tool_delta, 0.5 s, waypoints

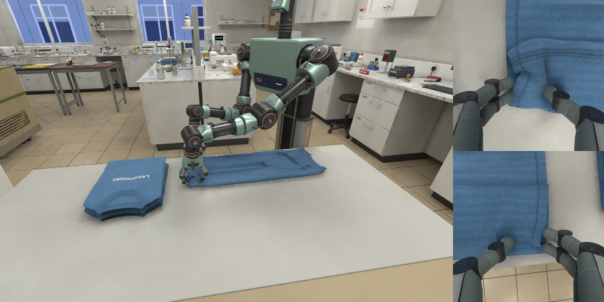R -180 585 1015, -5 94 -35, -99 -10 -11, 40, tips 0 -29 145, 12 28 147, -12 28 147. L -152 589 800, -6 99 15, 99 4 15, 41, tips 0 30 145, 12 -28 147, -12 -29 147. Base. Camera 1412, -1 48 88, 100 1 0

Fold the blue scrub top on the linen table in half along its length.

R500498501500500500501t500500500i500500500m500500500 L500498501500500500489t500494499i500505499m500504499 B500500500
